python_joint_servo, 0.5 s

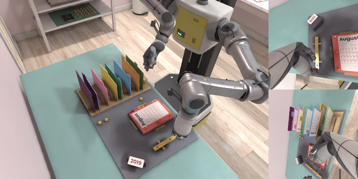R joints 122 34 -92 111 -115 66 53, 570 124 200, 71 68 -18, 28 -51 -82, 0, tips 17 39 134, 17 62 136, 7 46 75, -11 44 70. L joints 65 69 -46 92 86 -104 61, 634 402 94, -51 -23 -83, -75 -36 56, 32, tips 15 -27 134, 25 -75 135, 7 -75 135, -11 -44 71. Torso joints 520. Base. Camera 1092 633 853, -43 -51 -75, -77 64 1
right.servo_j([2.132, 0.587, -1.605, 1.945, -2.009, 1.151, 0.934])
right.gripper.move(0.000)
right.move_thumb(0.017, 0.039, 0.134)
right.move_index(0.017, 0.062, 0.136)
right.move_middle(0.007, 0.046, 0.075)
right.move_ring(-0.011, 0.044, 0.070)
left.servo_j([1.138, 1.197, -0.796, 1.609, 1.502, -1.806, 1.063])
left.gripper.move(0.032)
left.move_thumb(0.015, -0.027, 0.134)
left.move_index(0.025, -0.075, 0.135)
left.move_middle(0.007, -0.075, 0.135)
left.move_ring(-0.011, -0.044, 0.071)
torso.move(0.520)
base.move(0.000, 0.000, 0.000)

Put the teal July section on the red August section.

right.servo_j([2.143, 0.919, -1.780, 2.064, -2.185, 0.848, 0.388])
right.move_thumb(0.016, 0.039, 0.134)
right.move_middle(0.007, 0.047, 0.078)
right.move_ring(-0.011, 0.043, 0.071)
left.servo_j([1.136, 1.197, -0.796, 1.610, 1.501, -1.805, 1.062])
left.move_thumb(0.014, -0.026, 0.134)
